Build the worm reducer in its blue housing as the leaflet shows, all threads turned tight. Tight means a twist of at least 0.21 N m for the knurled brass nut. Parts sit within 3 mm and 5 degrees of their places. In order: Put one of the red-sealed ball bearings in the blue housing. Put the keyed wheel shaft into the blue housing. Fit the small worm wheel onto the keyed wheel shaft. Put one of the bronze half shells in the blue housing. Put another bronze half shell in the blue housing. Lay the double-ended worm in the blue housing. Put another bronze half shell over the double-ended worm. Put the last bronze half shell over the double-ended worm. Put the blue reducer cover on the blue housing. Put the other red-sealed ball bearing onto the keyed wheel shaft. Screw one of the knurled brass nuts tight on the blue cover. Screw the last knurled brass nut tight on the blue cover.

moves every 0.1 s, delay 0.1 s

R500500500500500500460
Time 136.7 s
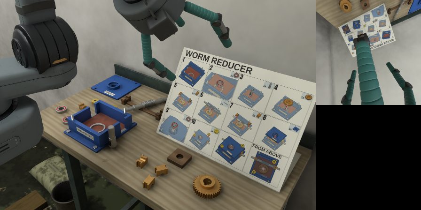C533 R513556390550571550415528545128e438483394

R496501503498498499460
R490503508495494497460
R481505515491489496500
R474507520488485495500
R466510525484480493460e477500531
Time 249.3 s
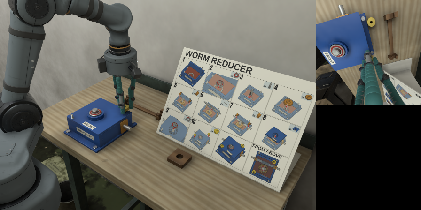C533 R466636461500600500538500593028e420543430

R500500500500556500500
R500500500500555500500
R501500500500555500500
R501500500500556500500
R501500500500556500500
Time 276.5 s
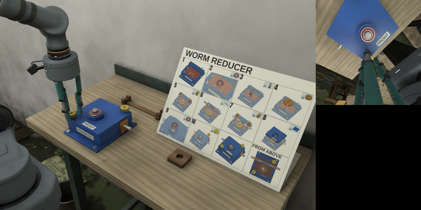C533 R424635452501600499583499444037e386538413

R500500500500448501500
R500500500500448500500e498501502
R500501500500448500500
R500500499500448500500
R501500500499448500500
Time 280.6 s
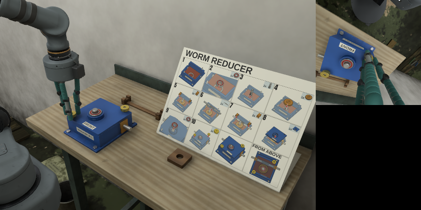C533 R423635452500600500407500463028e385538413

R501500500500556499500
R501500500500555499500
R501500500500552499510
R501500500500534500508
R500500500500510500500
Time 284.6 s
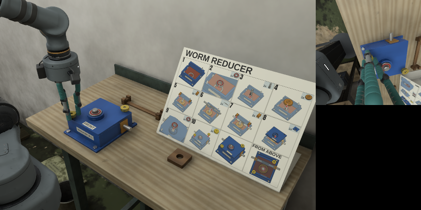C533 R423635452500600500536500593028e386538412

R501500500500555500500
R501500500500556499500
R501500500500556499500
R501500500500556499500
R501500500500556499500
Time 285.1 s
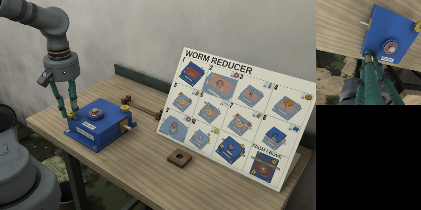C533 R423635452500600499599500516028e386538413

R501500500500555499500
R501500500500555499500
R501500500500555499500
R501500500500556499500
R501500500500556499500
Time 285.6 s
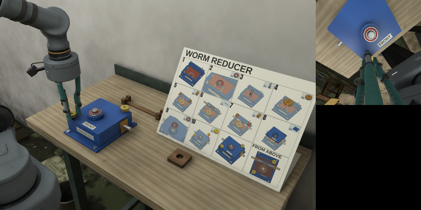C533 R423636452500600500563500423028e386538413

R501500500500555499500
R501500500500555499500
R501500500500556499500
R501500500499556499500
R501500500499556499500
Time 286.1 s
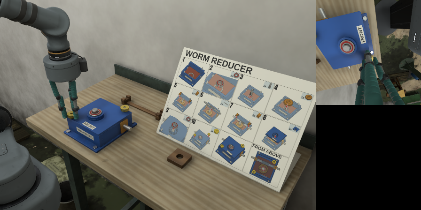C533 R423636452500600500465500406028e386538413

R501500500500556499500
R501500500500555499500
R501500500499555499500
R501500500499556499500
R501500500500556499500
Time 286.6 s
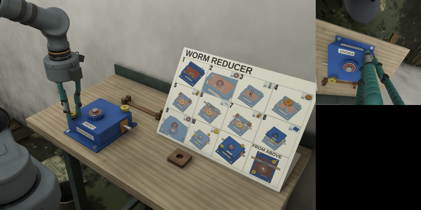C533 R423636452500600500401500483028e385538413

R501500500500556499500
R501500500500552499510
R501500500500533499508
R500500501500510500500
R499500500499482500500
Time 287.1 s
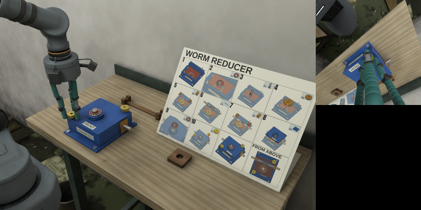C533 R424636452501600500420500561037e385539413

R499500500499459500500
R500500500500449500500
R500500500500448501500
R499500500500449501500
R500500500500449500500e498502501
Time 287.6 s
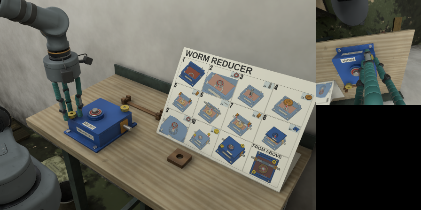C533 R424636452500600499401500487037e386538413

R500500500500448500500
R499500499500448500500
R501500500500449500500
R501501500499448500500
R500500500500448500500
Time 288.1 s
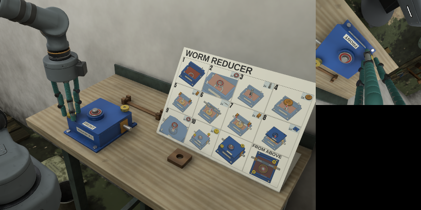C533 R424636452501600500455500411037e385539413

R499500500500448501500
R500500500500449501500
R500500500500449500500
R500500500500448500500
R500500500499448500500
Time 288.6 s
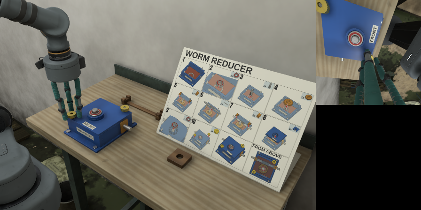C533 R424636452501600500548500412037e385538413

R501500500499449500500
R500500500500449501500
R500500500500449501500e499500502
R500500500500448500500
R499500499500448500500
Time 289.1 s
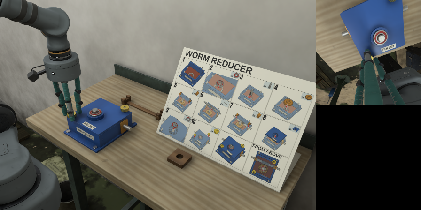C533 R424636452500600500600500500037e386538413

R500500500499449500500
R501500500499449500500
R500500500500448500500
R500500500500448500500
R500500500500448500500
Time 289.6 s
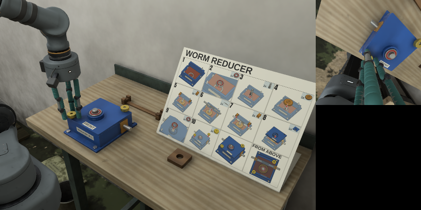C533 R424636452501600500556500583037e386538412

R500500500500449501500
R500500500499452501482
R500500500499469500500
R500500500500487500500
hold
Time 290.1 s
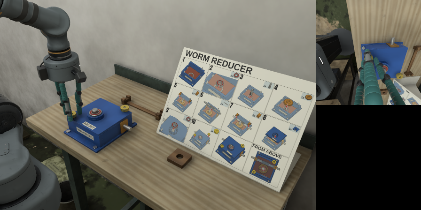C533 R423636452500600499493501600030e387538412

hold
hold
hold
R501500500500524499500
R501500500500547499500
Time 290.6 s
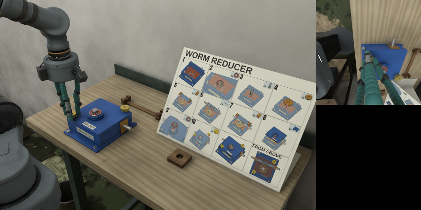C533 R423636452500600500496500600028e387538412

R501500500500555499500
R501500500500555499500
R501500500500555499500
R501500500500555499500
R501500500500556499500
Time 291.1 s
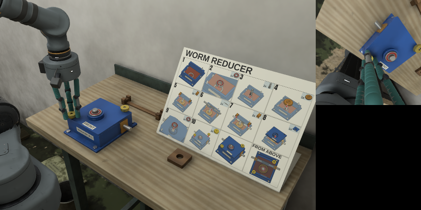C533 R423636452500600500584500555028e387538413

R501500500500556499500
R501500500500555499500
R501500500500555499500
R501500500500556499500
R501500500500556499500
